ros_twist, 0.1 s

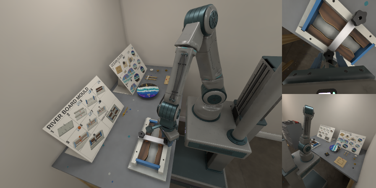R 269 270 94, 0 0 -100, 63 -77 0, 45. Base. Camera 249 604 704, 27 -70 -66, -96 -28 -9

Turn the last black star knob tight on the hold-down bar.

twist: {linear: {x: 0.002, y: 0.004, z: -0.001}, angular: {x: 0.00, y: 0.00, z: 0.03}}
gripper: {position: 0.045}
cmd_vel: {linear: {x: 0.000, y: 0.000}, angular: {z: 0.00}}
